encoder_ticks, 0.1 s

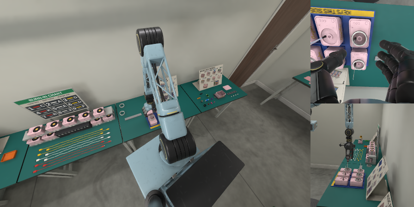R joints 17 51 0 126 2 3 -96, 525 -138 980, 0 0 -100, 22 98 1, 79, tips 0 -52 176, 30 50 178, 0 50 178, -30 50 178. Torso joints 791. Camera 0 161 1935, 50 -34 -80, -57 -82 0
2241,2625,2051,3480,2069,2085,956,79,0,-52,176,30,50,178,0,50,178,-30,50,178,791

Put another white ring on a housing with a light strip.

2172,2623,2031,3437,2152,2144,930,80,0,-52,176,30,50,178,0,50,178,-30,50,178,793
